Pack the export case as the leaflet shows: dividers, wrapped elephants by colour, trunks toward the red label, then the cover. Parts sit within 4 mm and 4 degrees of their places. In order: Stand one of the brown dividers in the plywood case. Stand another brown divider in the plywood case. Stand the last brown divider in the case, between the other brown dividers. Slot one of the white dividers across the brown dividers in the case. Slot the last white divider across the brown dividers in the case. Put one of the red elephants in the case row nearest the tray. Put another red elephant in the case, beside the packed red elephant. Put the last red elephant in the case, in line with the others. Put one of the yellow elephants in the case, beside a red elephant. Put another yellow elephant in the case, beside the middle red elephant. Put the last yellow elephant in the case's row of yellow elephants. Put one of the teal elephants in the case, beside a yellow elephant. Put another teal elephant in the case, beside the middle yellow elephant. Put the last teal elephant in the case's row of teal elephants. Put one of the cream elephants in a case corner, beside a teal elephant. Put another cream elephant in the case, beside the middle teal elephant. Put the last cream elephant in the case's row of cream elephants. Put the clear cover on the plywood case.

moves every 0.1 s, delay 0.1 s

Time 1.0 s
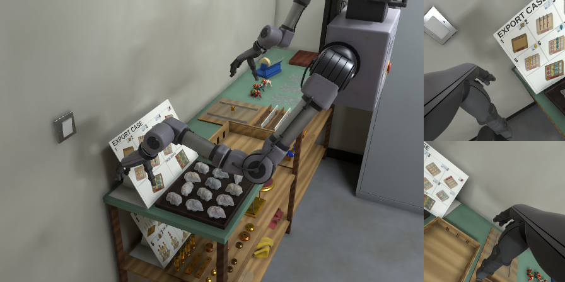C531 R536681703500600500411500545096t515488623i526605624m505606625r484606622l460602603e609570708 L436711551500600500589500455096t515512623i526395624m505394625r484394622l460398603e534679521

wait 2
Lr501511501l500502501
Lr504542494l505524507
Lr505563467l511553495
Lr503550447l512560467
Lr501522457l507538454
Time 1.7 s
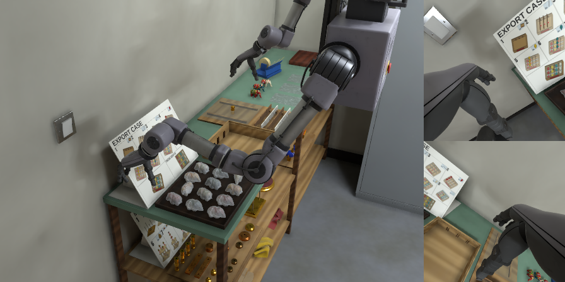C531 R536681703500600500411500545096t515488623i526605624m505606625r484606622l460602603e609570708 L436711551500600500589500455096t515512623i526395624m505394625r489450602l469440606e534679521

Lr500504480l501510466
Lr500501493l499498485
Lr500500495l500499494
L505503500500498500500t500497501i500503501m500504500l500500496
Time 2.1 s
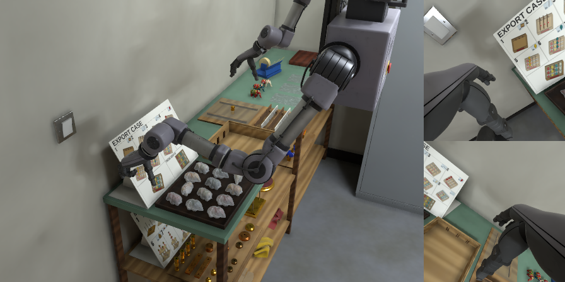C531 R536681703500600500411500545096t515488623i526605624m505606625r484606622l460602603e609570708 L436711551500600500589500455096t515512623i526395624m505394625r489461569l473462562e534679521

L514508501500495501500t500493501i499507501m500507500
L527517503501487502500t500490501i499510501m500510500
L539524504502477504500t500489500i499510500m500511500
L548528505501469505500t500490500i499510500m500511500
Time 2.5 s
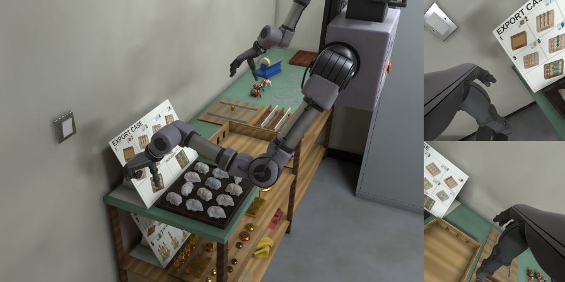C531 R536681703500600500411500545096t515488623i526605624m505606625r484606622l460602603e609570708 L444716551498600500595502468085t515503624i525404626m505402625r489460566l473462559e547687521

L554531506501465506500t500490500i499510500m500511500
L553531506500465506500t500489500i499510500m500511500
L550529505499467506500t500489500i499510500m500511500
L540524505499475504500t500488500i499510500m500511500
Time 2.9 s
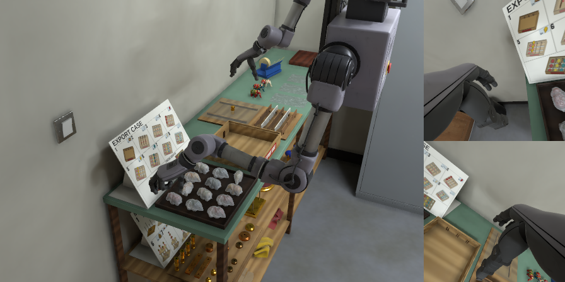C531 R536681703500600500411500545096t515488623i526605624m505606625r484606622l460602603e609570707 L465728553489599498598511517059t515491624i524417626m505417625r489460566l473462559e574695535

L528517504499487502500t500490500i499511500m500511500
L515510502499495501500t500490500i499511500m500511500
L507504501t500491500i499511500m500511500
Lt500490500i499507500
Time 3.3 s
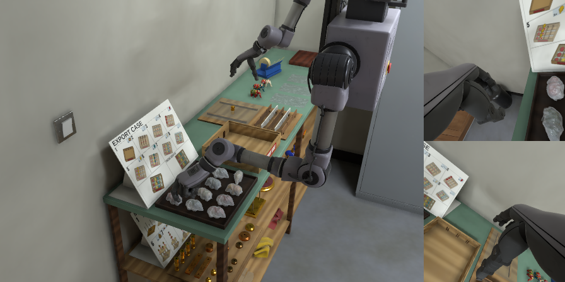C531 R536681703500600500411500545096t515488623i526605624m505606625r484606622l460602603e609570708 L476735554486599495593514534032t515478624i523430626m505431625r489460566l473462559e582695539

Lt500491500i499507500m500505500
Lt500496500m500504500
Lt500497500
Lt500495499i500504499m500504499r500500499 B500496496
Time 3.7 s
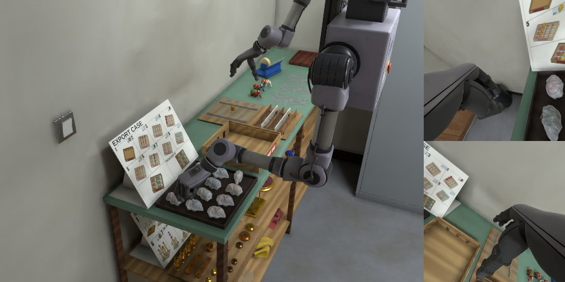C531 R536681703500600500411500545096t515488623i526605624m505606625r484606622l460602603e609570708 L476735555487599495593514534016t515469624i522438626m505438625r489460566l473462559e582695539

Lt500498500i500500499m500501500r500499500 B500489489
B499480479
B498471470
L501501501m500499500 B498463462
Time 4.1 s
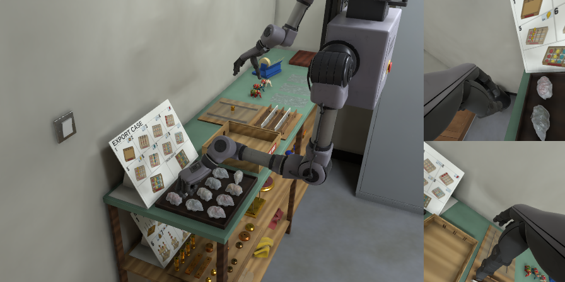C531 R544681711500600500413500548096t515488623i526605624m505606625r484606622l460602603e620570714 L477734565486599496594514530012t515467624i522439625m505440625r489459566l473462559e584695548

Lr500501500 B497455455
B496449448
B495443441
B495437435
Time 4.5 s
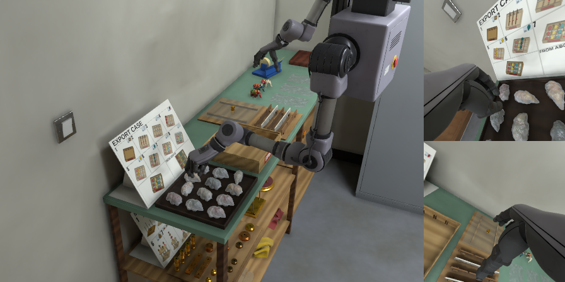C531 R574681737500600500420500560096t515488623i526605624m505606625r484606622l460602603e651570730 L487734601486599497598514516013t515467624i522439625m505439625r489460566l473462559e591695571

B495434432
B494431429
B493430428
B493429426
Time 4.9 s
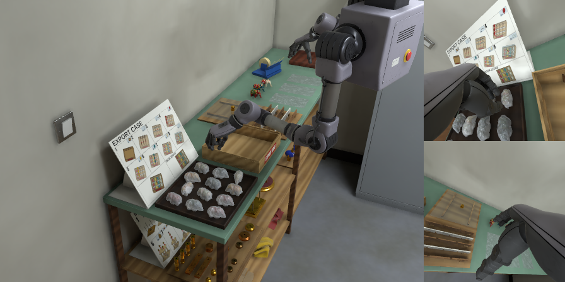C531 R622680766500600500434500575096t515488623i526605624m505606625r484606622l460602603e698570744 L510735651486599500599514496013t515467624i522439625m505439625r489460566l473462559e606695600

B493428425
B493429427
B494432430
B494437434
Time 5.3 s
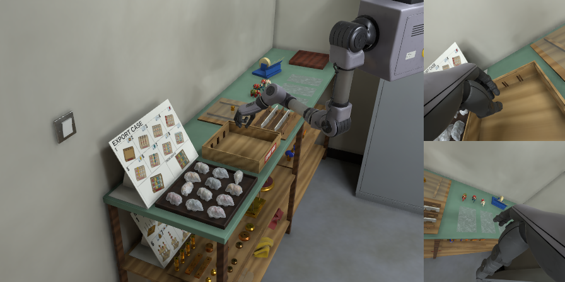C531 R680680786500600500452500588096t515488623i526605624m505606625r484606622l460602603e748570747 L546735698486599503596514475013t515467624i522439625m505439625r489460566l473462559e627695627

B495441438
B496447445
B497453452
B497460460
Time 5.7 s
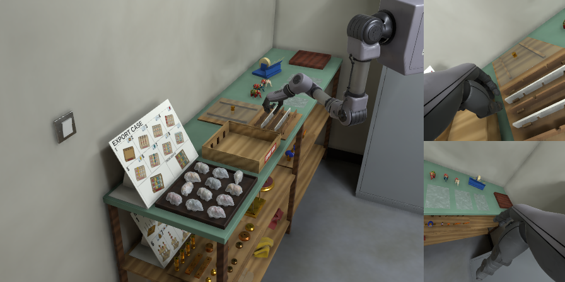C531 R729680792500600500468500595096t515488623i526605624m505606625r484606622l460602603e787570742 L581735729487599506590514458013t515467624i522439625m505439625r489460566l473462559e648695644

B498468467
B499476475
B499484483
hold
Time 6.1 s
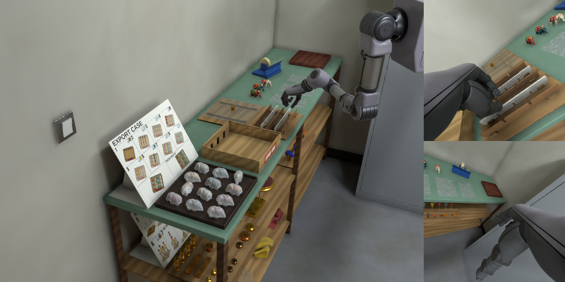C531 R754680791500600500477500597096t515488623i526605624m505606625r484606622l460602603e805570738 L601735742488599507586514450013t515467624i522439625m505439625r489460566l473462559e658695651

hold
hold
hold
hold
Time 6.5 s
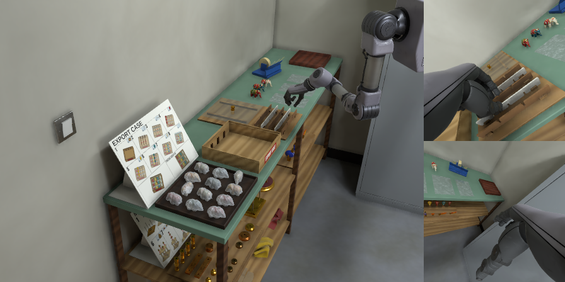C531 R755681791500600500477500597096t515488623i526605624m505606625r484606622l460602603e805570738 L602735743488599507585514450013t515467624i522439625m505439625r489460566l473462559e658695651

hold
hold
L499507499
L499515499
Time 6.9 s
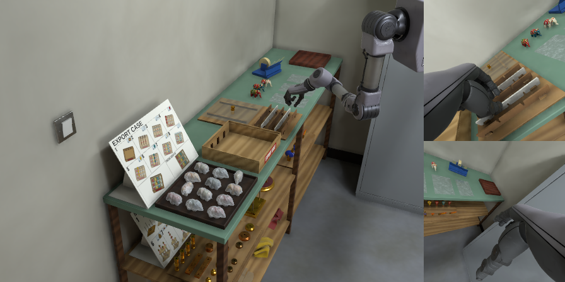C531 R755681791500600500477500597096t515488623i526605624m505606625r484606622l460602603e805570738 L602736743488599507585514450013t515467624i522439625m505439625r489460566l473462559e658695650

L498520498
L498521498
L498521498500499500500
L498523498
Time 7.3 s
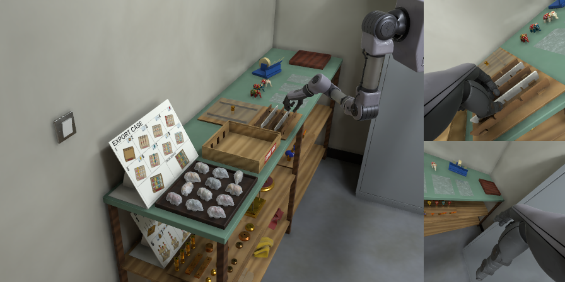C531 R755681791500600500477500597096t515488623i526605624m505606625r484606622l460602603e805570738 L601744742488599507586514450013t515467624i522439625m505439625r489460566l473462559e657695650

L499522499
L499521499
L499520499
L499516499t500498500m500502500
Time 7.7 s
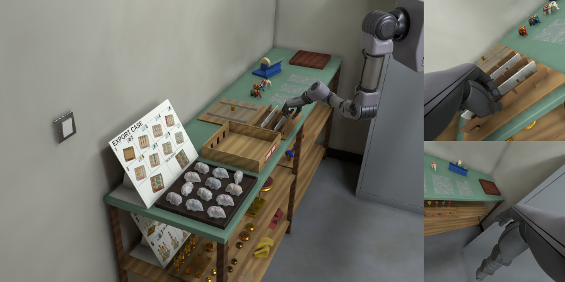C531 R755681791500600500477500597096t515488623i526605624m505606625r484606622l460602603e805570738 L601754741488599507586514450013t515467624i522439625m505439625r489460566l473462559e656695650

L500510500t500495500i500504500m500505500
L500504500t500495500m500505500
L500501500t500495500i500504500m500505500
Lt500495500i500504500m500505500
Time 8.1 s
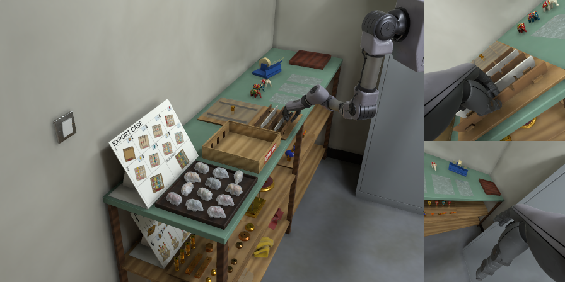C531 R755681791500600500477500597096t515488623i526605624m505606625r484606622l460602603e805570738 L601756741488599507586514450004t515462625i521442625m505444625r489460566l473462559e655695651

Lt500495500i500504500m500505500
Lt500500499i500504500m500500499
Lt501490497i500503499m500505498
Lt503473488i499511495m500513493r500499498l500500498
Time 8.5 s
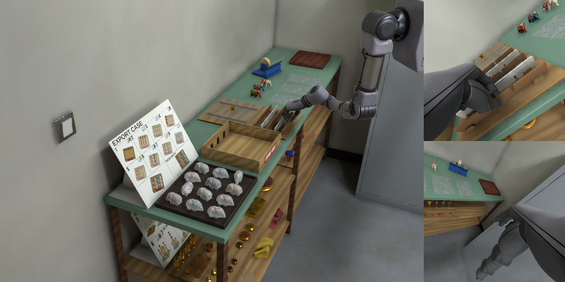C531 R755681791500600500477500597096t515488623i526605624m505606625r484606622l460602603e805570738 L601756741488599507586514450001t515461625i521445626m505446626r489460566l473462559e655695651

Lt506459477i499518490m500520488r500500497
Lt507457473i498521489m500522486r500500497l500500497
L500494500r500500497
L500485500r500500497l500500498
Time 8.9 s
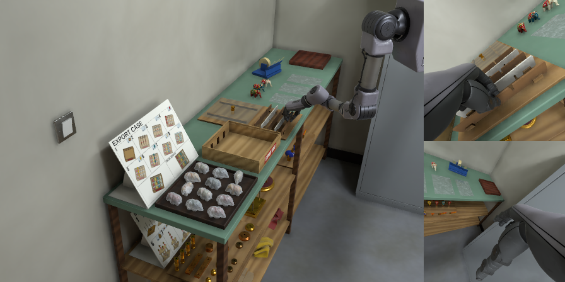C531 R755681791500600500477500597096t515488623i526605624m505606625r484606622l460602603e805570738 L601755741488599507586514450000t514458624i521445625m505446626r489460563l473462556e655695650

L500472500r500500497l500500498
L500458500t508459474r500500497l500500498
L492453493500496500500
L479460479500489500500i498522489r500499497l500499498
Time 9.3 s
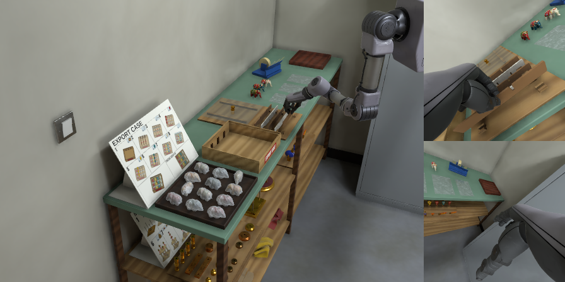C531 R756680791500600500477500597096t515488623i526605624m505606625r484606622l460602603e805570738 L600740740488599507587514452000t514458624i521445625m505446626r489460559l473462554e656695648

L466474466499482500500
L459489459499476499500
L456497456499471500500m500523486r500499499l500499498
L454499454499469500500
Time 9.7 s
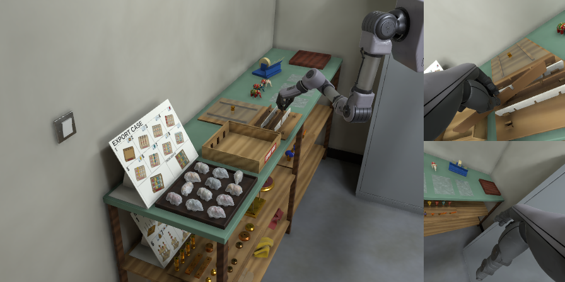C531 R755681791500600500477500597096t515488623i526605624m505606625r484606622l460602603e805570738 L584733724487599503598513482000t515458624i521445625m505446626r488459557l473461552e643694641

L455500454500470500500
L454500454500470500500
L454501454499470500500
L454500455499469500500
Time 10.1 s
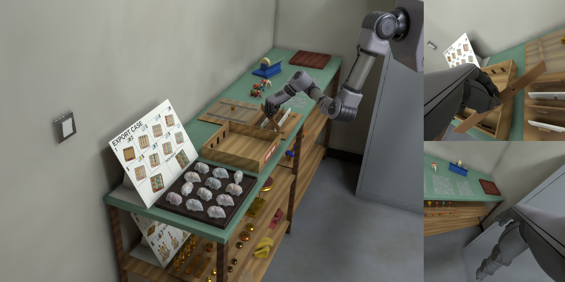C531 R755681791500600500477500597096t515488623i526605624m505606625r484606622l460602603e805570738 L565733704488599498596512525000t515458624i521445625m505446626r488458556l472460551e624689635

L455499456499470501500
L455500455499470500500
L454500454499470500500
L453499454499470500500
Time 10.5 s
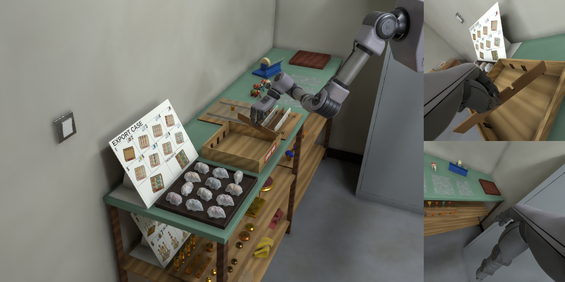C531 R755681791500600500477500597096t515488623i526605624m505606625r484606622l460602603e805570738 L546733686490599493576512563000t515458624i521445625m505446626r488458556l472460551e607679632

L456501456499473500500
L461505461499478500500
L471511471499486500500
L483516482500493500500
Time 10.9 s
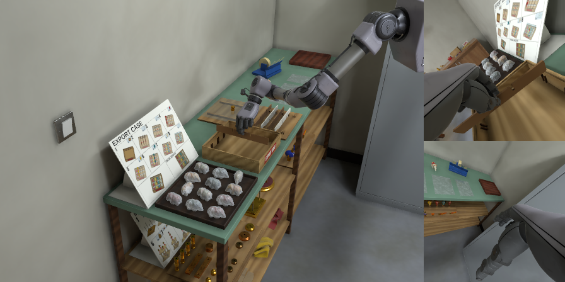C531 R755681791500600500477500597096t515488623i526605624m505606625r484606622l460602603e805570738 L530736669494599489552513584000t515458624i521445625m505446626r488458556l472460551e596671633

L493514492
hold
hold
hold
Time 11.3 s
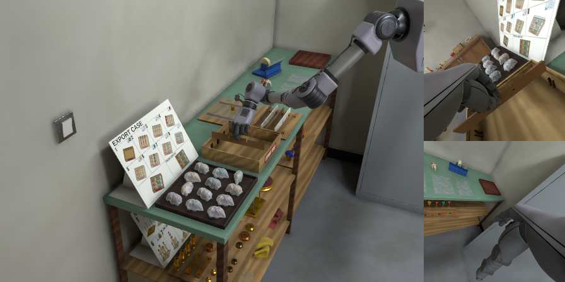C531 R755681791500600500477500597096t515488623i526605624m505606625r484606622l460602603e805570738 L528739667494599489551513585000t515458624i521445625m505446626r488458556l472460551e597672635

hold
L499508499500501500500
L497516499501502499500
L498522500502502499500
L499523500
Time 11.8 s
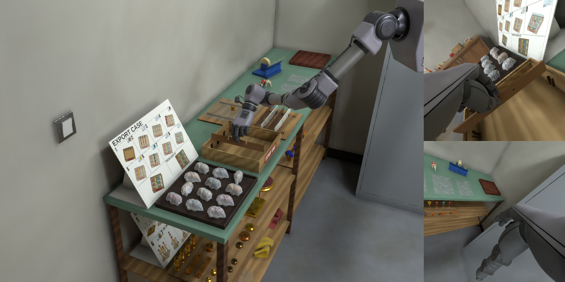C531 R755681791500600500477500597096t515488623i526605624m505606625r484606622l460602603e805570738 L527744667495599490553511584000t515458624i521445625m505446626r488458556l472460551e599674637

L500525500
L500524500
L500522500
L501518499
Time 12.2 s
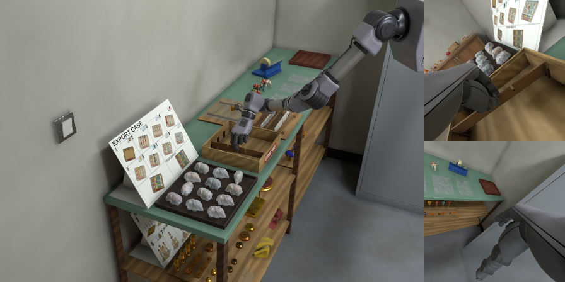C531 R755681791500600500477500597096t515488623i526605624m505606625r484606622l460602603e805570738 L527754667495599491553510584000t515458624i521445625m505446626r488458556l472460551e603678645

L500510499
Lt508460475m500523485r500499499l500499500
hold
hold
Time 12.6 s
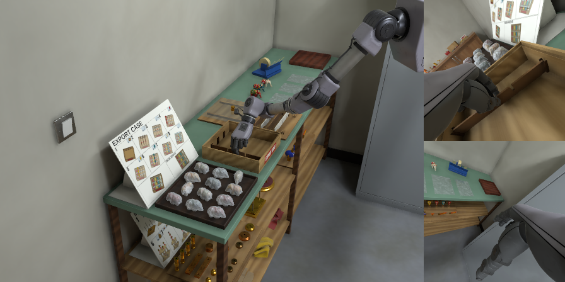C531 R755681791500600500477500597096t515488623i526605624m505606625r484606622l460602603e805570738 L527757667494599491553511584000t515458624i521445625m505446626r488457555l472460551e603678647

L500501499t506468483i499517492m500518489
Lt502488496i500506498m500506497
Lt500501500i500499500m500499500
hold
Li500499500m500499500
L500500500t500500499i500499500
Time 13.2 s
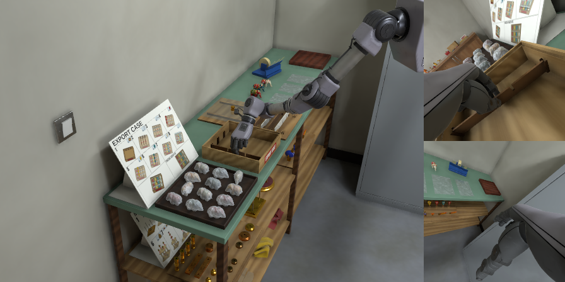C531 R755681791500600500477500597096t515488623i526605624m505606625r484606622l460602603e805570738 L527757667494599491553511584002t515461624i521443625m505445626r488457555l472460551e603678647

L500499500t500502499i500497500m500497500
L500497499t500507499i501493499m500493499r500501503l500501502
L500490499t500508500i501494500m500494499r500503506l501502505
L501481502500501500500t500505501i500497501m500497500r500503507l501503506
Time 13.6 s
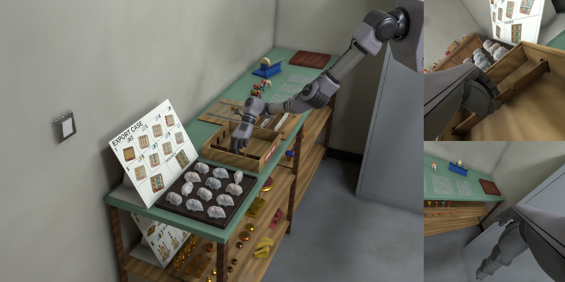C531 R755681791500600500477500597096t515488623i526605624m505606625r484606622l460602603e805570738 L527756667494599491553511584013t515466623i522438624m505439625r488459558l472461553e603678645

L506471510500504500500t500501501i500500501r500501506l500502505
L514467521500509500500i500502500r500500505l500501504
L525476535500518499500i500502500
L532489546500525499500
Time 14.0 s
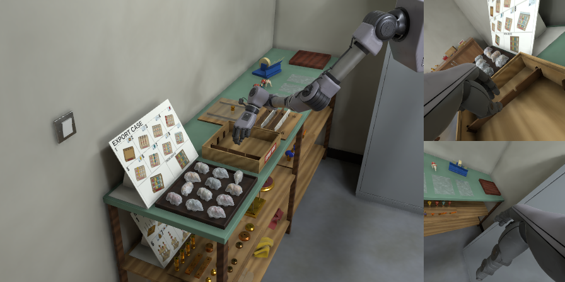C531 R755681791500600500477500597096t515488623i526605624m505606625r484606622l460602603e805570738 L533744675493599492564511576014t515468624i522438625m505439626r489460565l473463559e602677636

L536498552500529500500
L536500553500530501500
L537501553500530501500
L537501554500530501500
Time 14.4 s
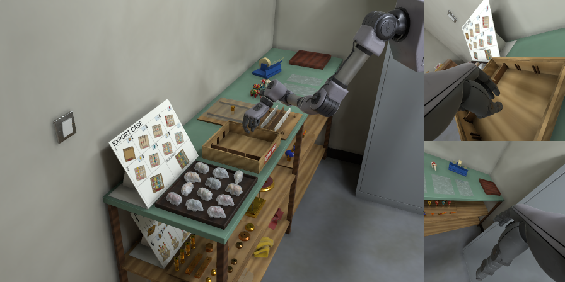C531 R755681791500600500477500597096t515488623i526605624m505606625r484606622l460602603e805570738 L548743697489599495590512542014t515467624i522439626m505439626r489460566l473463559e615685639

L536501552500530501500
L537500553500531500500
L536501552501530500500
L536500554501530501500
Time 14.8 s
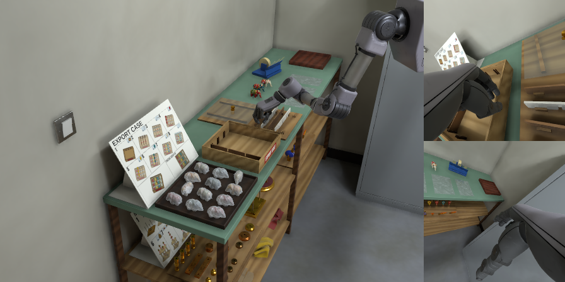C531 R755681791500600500477500597096t515488623i526605624m505606625r484606622l460602603e805570738 L563743719487599499599513500014t515467624i522439626m505439626r489460566l473463559e628691645

L537501553501530501500
L536501553501530500500
L532503548501525500500
L528506542501519500500
